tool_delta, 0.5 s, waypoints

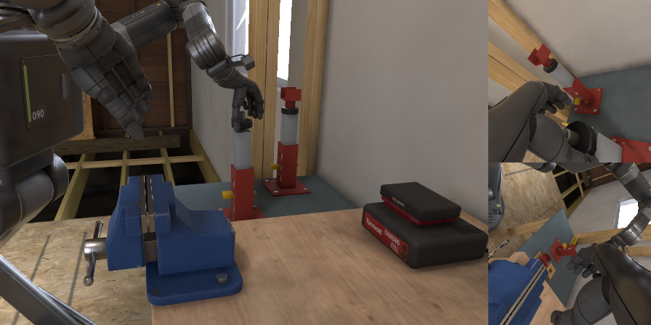R -147 121 512, 49 86 14, -33 4 94, 68, tips 15 6 124, 21 88 125, 4 88 125, -13 89 122, -27 89 109. L 13 223 1009, 10 99 11, -62 14 -77, 86, tips 25 9 123, 21 -92 126, 4 -93 125, -13 -93 122, -28 -94 107. Base. Camera 501, 1 32 95, 100 -2 0

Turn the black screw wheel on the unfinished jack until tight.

R500502499501500500501t500500500i500501500m500500500r500500500l500500500 L488464507499498493489t487488501i500500500m500499501r500500500l500500500 B500500501
